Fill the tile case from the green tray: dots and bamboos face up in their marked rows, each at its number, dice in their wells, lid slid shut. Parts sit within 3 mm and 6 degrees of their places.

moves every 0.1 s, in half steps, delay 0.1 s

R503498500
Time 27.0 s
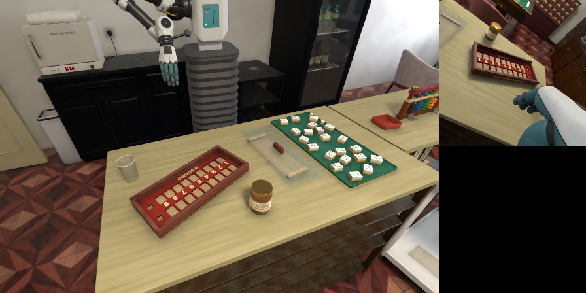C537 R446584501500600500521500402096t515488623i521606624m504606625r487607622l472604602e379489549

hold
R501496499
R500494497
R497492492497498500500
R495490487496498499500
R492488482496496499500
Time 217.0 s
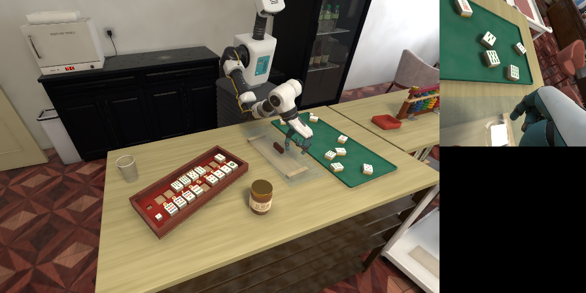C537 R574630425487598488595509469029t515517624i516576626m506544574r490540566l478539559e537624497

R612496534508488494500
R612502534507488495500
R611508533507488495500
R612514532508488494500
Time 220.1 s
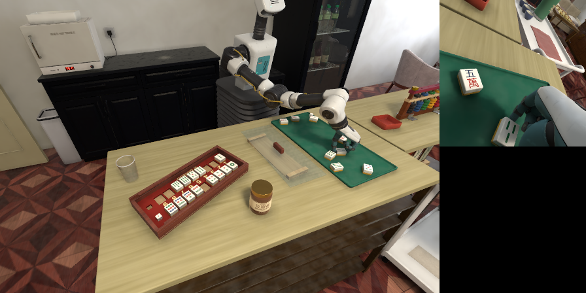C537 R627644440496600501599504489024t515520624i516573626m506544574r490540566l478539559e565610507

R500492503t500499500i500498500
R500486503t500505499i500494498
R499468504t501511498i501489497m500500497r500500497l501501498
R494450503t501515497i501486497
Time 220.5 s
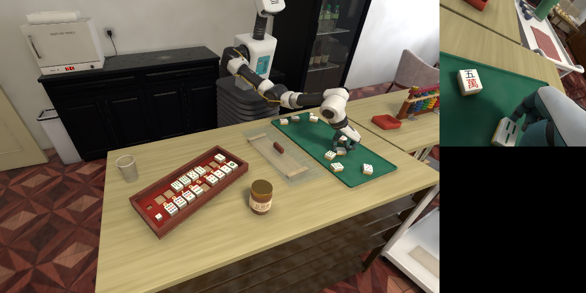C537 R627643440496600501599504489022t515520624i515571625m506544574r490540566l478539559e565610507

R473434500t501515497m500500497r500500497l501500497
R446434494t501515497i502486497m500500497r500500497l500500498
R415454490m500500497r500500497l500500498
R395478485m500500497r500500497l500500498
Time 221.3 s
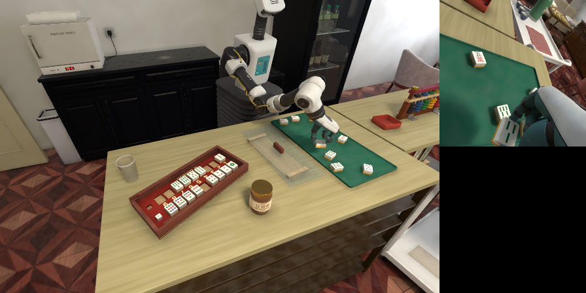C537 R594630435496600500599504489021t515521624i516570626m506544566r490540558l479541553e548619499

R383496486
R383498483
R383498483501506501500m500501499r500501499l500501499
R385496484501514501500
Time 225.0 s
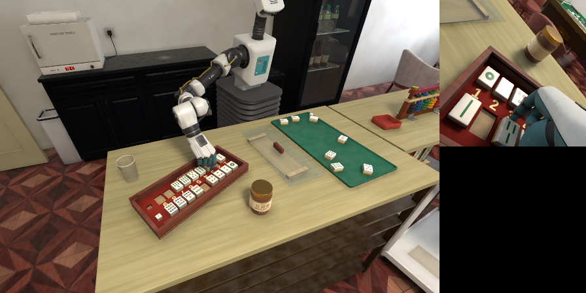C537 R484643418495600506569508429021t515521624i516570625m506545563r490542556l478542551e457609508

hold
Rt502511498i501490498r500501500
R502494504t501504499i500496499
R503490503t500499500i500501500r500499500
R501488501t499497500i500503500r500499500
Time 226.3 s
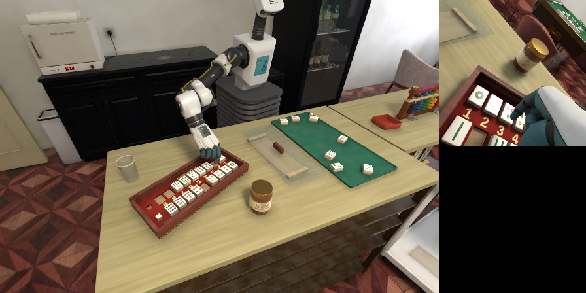C537 R493629416500600505560504420028t515517624i515576626m506544571r490540561l478541555e463611504

R604470484497538489500m500500502r500500502l501499503
R607472484494538489500r500500502
R607476484494536489500r500500502
R607478484497536489500r500500502l500500501
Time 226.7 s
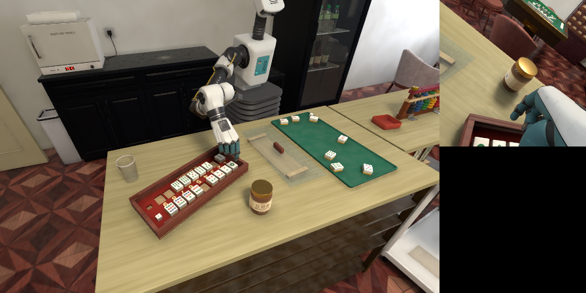C537 R513624412509600501538498408028t515517624i515576626m506544574r490540564l479539559e484621497

R607484484497538489500
R608490482495538490500r500500501
R607494484495538490500
R608496482494538489500
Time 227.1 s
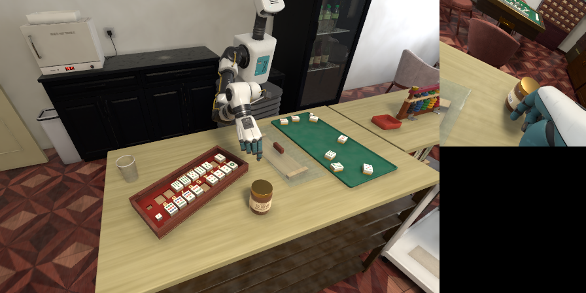C537 R532622408516599497516494401028t515517624i515576626m506544574r490540566l479539559e504626494

R607500484494538489500
R607504484494536489500
R607508484497538489500
R607512484495538490500
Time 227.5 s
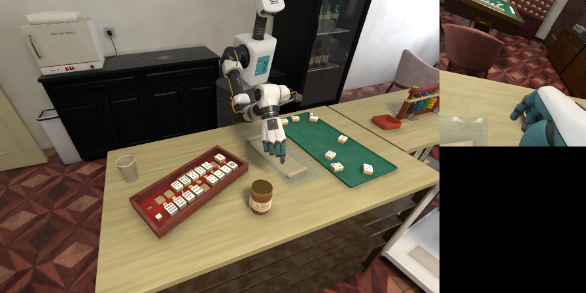C537 R554622404522597489490491401028t515517624i515576626m506544574r490540566l479539560e530626496

R607516484494538489500
R607520484494538489500
R603520485495536487500
R600520485495534490500
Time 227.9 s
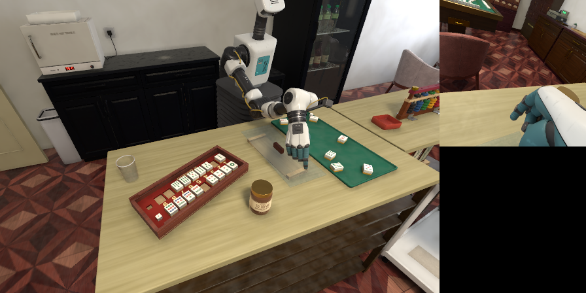C537 R575626400525595480464490407028t515517624i515576626m506544574r490540566l479539560e549620500

R586516489497528492500
R570512491495520493500
R539506495497512494500
R516502501
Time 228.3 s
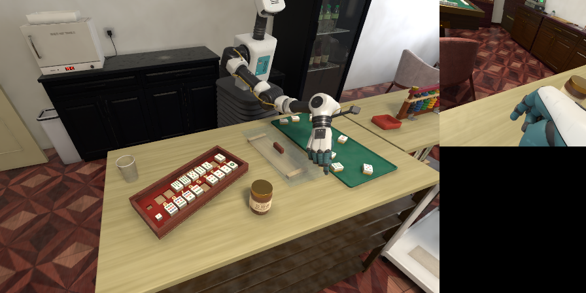C537 R593630397526593473446491416028t515517624i515576626m506544574r490540566l479539560e559609501

R500496503
hold
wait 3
R499496501
hold
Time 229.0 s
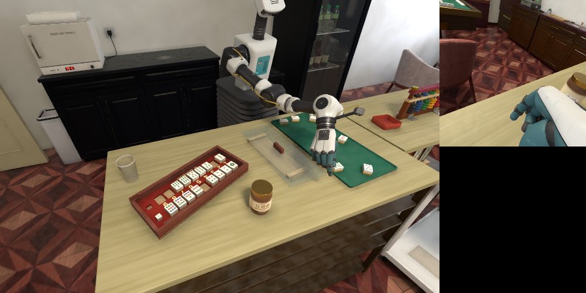C537 R595630397527592472444491417028t515517624i515576626m506544574r490540566l479539560e560607501

hold
hold
B500501501
B501505511
B503512529
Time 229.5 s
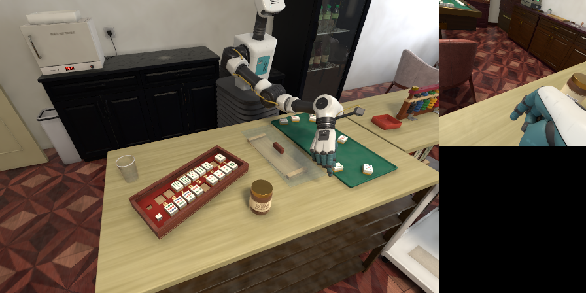C537 R595630396527592472444491417028t515517624i515576626m506544574r490540566l479539560e560607501

B504519546
B504523554
R503496506 B504521550
B503515536
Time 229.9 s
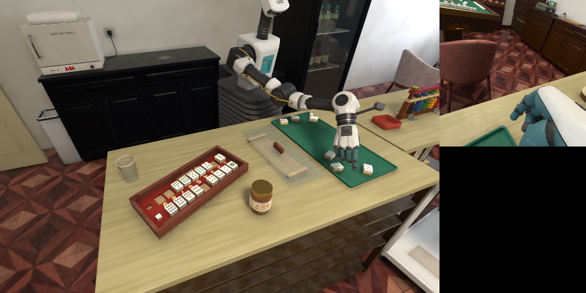C537 R629630408530592476456491411028t515517624i515576626m506544574r490540566l479539560e583607508

R490496499500500500500 B502507516
hold
hold
hold
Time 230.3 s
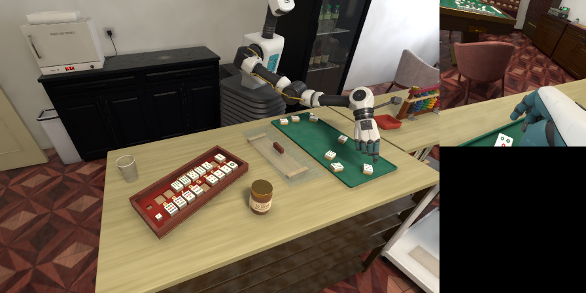C537 R639630412531592477460491409028t515517624i515576626m506544574r490540566l479539560e587607509

hold
hold
hold
hold
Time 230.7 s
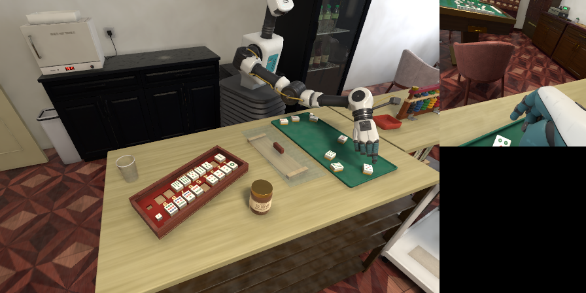C537 R639630412531592477460491409028t515517624i515576626m506544574r490540566l479539560e587607509

hold
R500516503t500498500i500502500
R502536504
R502552504t500499500
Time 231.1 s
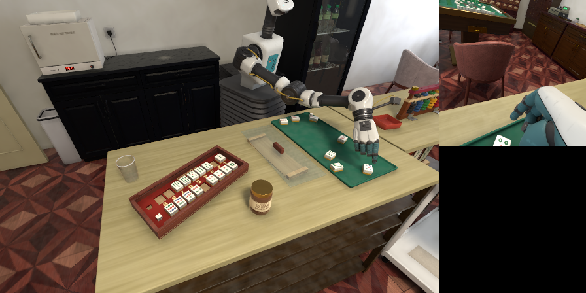C537 R639632412531592477460491409030t515516624i515577626m506544574r490540566l479539560e587608509

R502548504
R500542506500502500500
R500532506
R502514504
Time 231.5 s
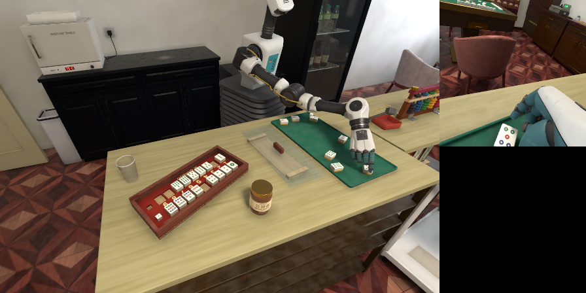C537 R640642412531592477459491409031t515515624i515578626m506544574r490540566l479539560e586610510

hold
hold
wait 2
Rt500505500i500495500
hold
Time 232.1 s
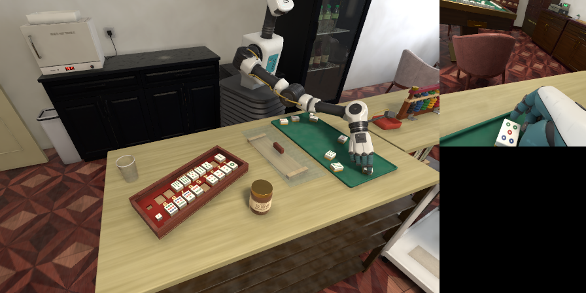C537 R640644412531592477459491409030t515516624i515578626m506544574r490540566l479539560e586610510

Rt500505500i500495500
R497498503t500504500i500495500
Rt500504500i500495500
Rt500501500i500497500
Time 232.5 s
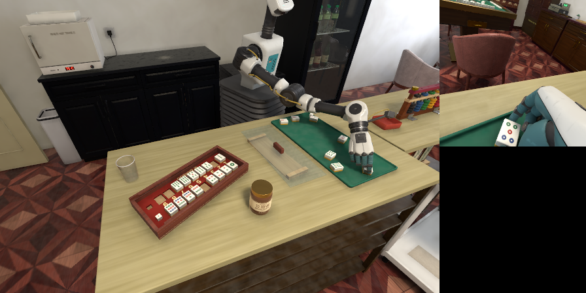C537 R640644412531592477459491409023t515521624i515573626m506544574r490540566l479539560e586610510

R500496503t500507498i500493498m500500499r500500499l500500499
Rt501512498i502487497m500500497r500500497l501500497
Rt501514497i502486497
Rt501515497m500500497r500500497l501501497
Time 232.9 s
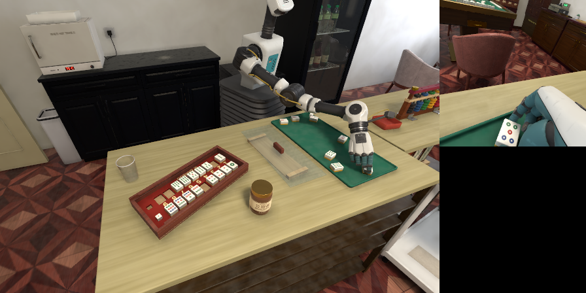C537 R640644412531592477459491409021t515522624i516571625m506544571r490540563l479539557e586610510

R499494504i501486497m500500497r500500497l501501497
R499490504m500500497
R499486504m500500497r500500497l500500498
R499468504500496500500
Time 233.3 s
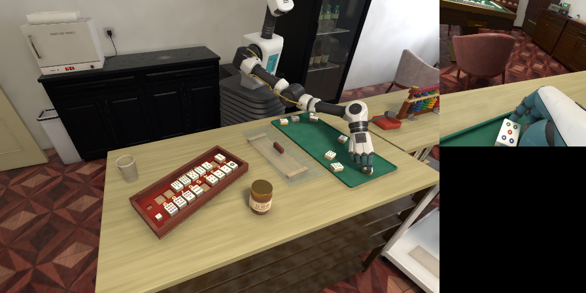C537 R640644412531592477459491409021t515522624i515571625m506544568r490540560l479540554e586610510

R494448500500492500500m500500497r500501497l500500498
R477432493497480500500
R455430484497470500500m500500497l500501498
R434442478500462500500
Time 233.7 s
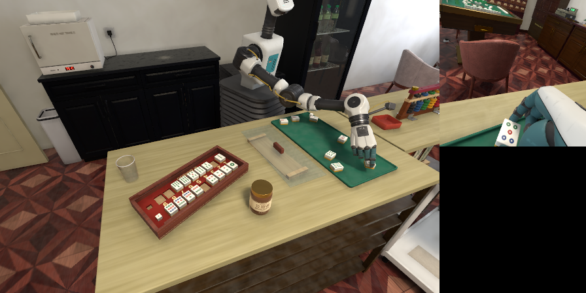C537 R638634411533592479467490406021t515522624i515571625m506544565r490541557l479540552e585611509

R422454472500458500500m500501498r499501499l500501499
R418468471500458500500
R418474468497458500500
R417476470497458500500r500502499l500501500
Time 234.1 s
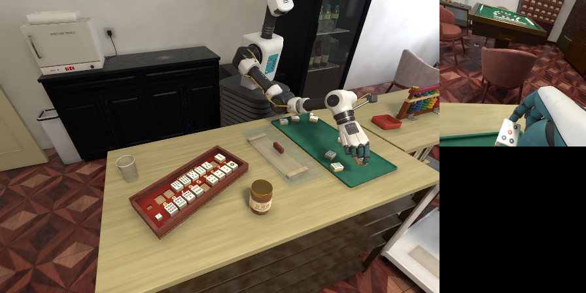C537 R623626406537592489494490401021t515522624i515571625m506545563r490542556l478541551e574617503

R414478470499458499500
R411476476499458499500
R410476483499458499500
R412476493499458499500
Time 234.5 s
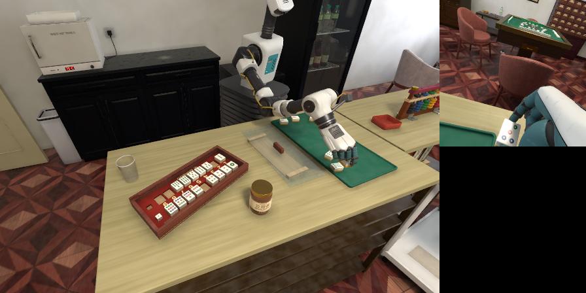C537 R603622399539592500526489404021t515522624i515570625m506545562r490543556l478542551e553616491

R414476500499458499500
R413476507500458500500
R411476511500460500500
R412476517499460499500
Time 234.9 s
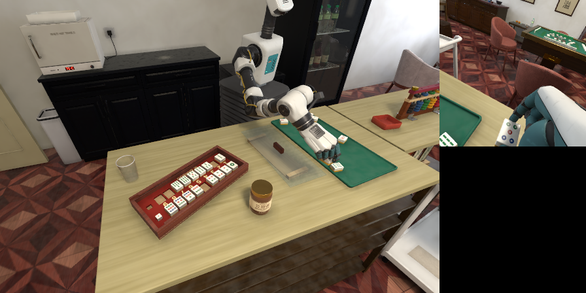C537 R588619400538592509549488414021t515522624i515570625m506545562r490543556l478542551e541613487

R415476520499460499500
R415476522499458499500
R417476522500460500500
R422480521500466500500
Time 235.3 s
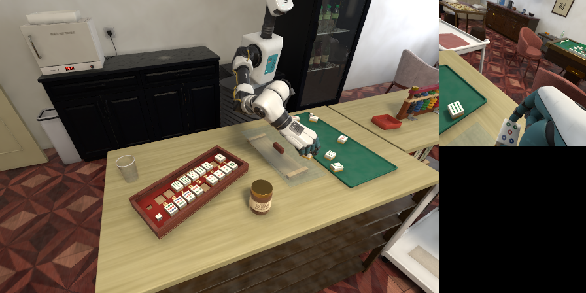C537 R568614404534592519573487433021t515522624i515570625m506545562r490543556l478542551e524604483

R433480517500474500500
R458486513500484500500
R483492509
hold
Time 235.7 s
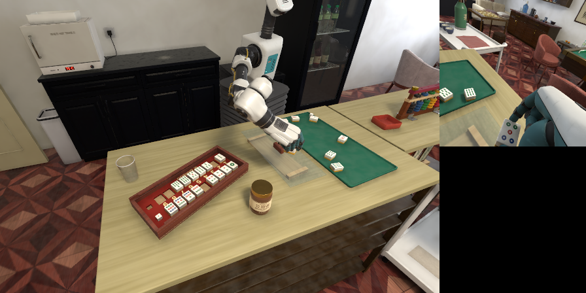C537 R559612405532592523581486443021t515522624i515570625m506545562r490543556l478542551e520599481

hold
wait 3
R500496506
R502496507
hold
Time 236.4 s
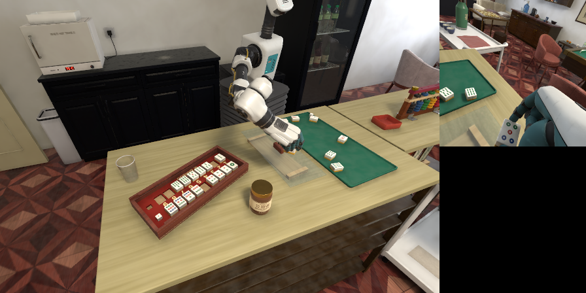C537 R559612406531592524581487443021t515522624i515570625m506545562r490543556l478542551e520599481

hold
hold
B499498499
B498492495
B495483490
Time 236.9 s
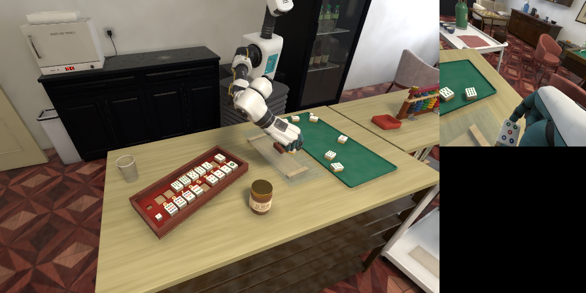C537 R558612406531592523581487443021t515522624i515570625m506545562r490543556l478542551e518599481

B493474485
B490466481
B489460477
B487457474
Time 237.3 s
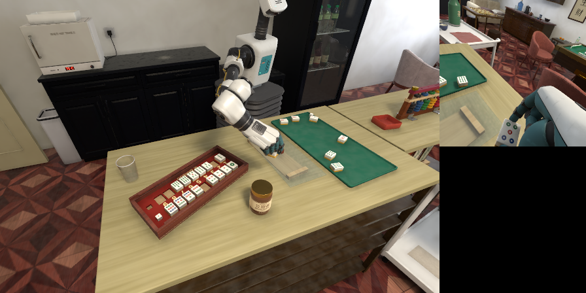C537 R534612400533592522578487438021t515522624i515570625m506545562r490543556l478542551e500599478

B487455473
B487456474
B488458476
B489464478
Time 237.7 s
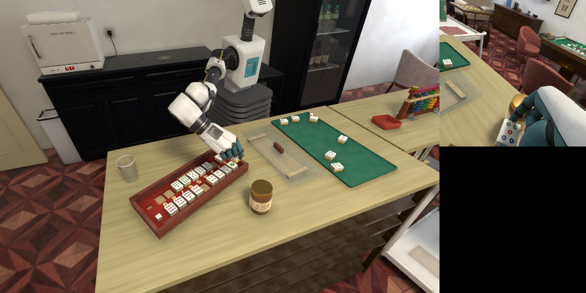C537 R502613395534592519573487433021t515522624i515570625m506545562r490543556l478542551e474599475

B491469481
B493477486
B496485492
hold
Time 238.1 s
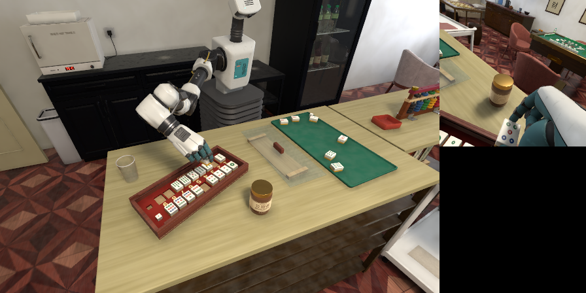C537 R483612393535592518570487430021t515522624i515570625m506545562r490543556l478542551e459599474

hold
hold
hold
hold
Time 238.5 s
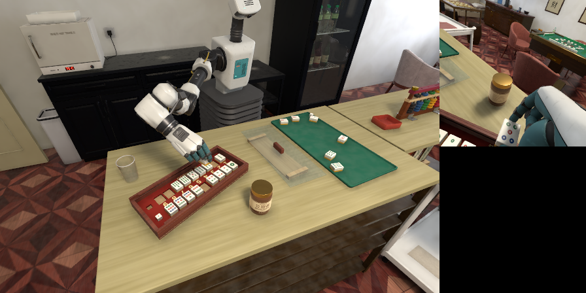C537 R484612393535592518570487430021t515522624i515570625m506545562r490543556l478542551e459599474

hold
hold
hold
R502516504
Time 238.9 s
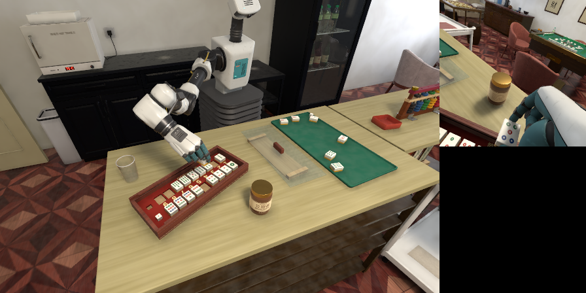C537 R484612393535592518570487430021t515522624i515570625m506545562r490543556l478542551e458599474

R499540504
R496566504
R496578502
R497584503
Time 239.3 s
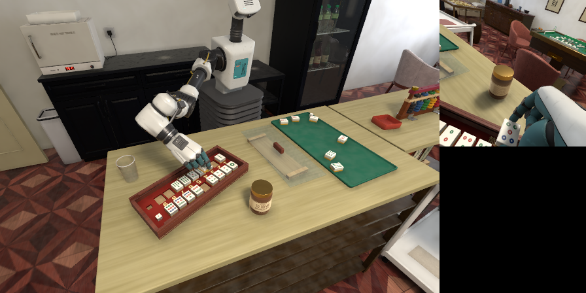C537 R483622393535592518570487430021t515522624i515570625m506545562r490543556l478542551e457603475

R500582503
R499568504
R502548504
R500524506
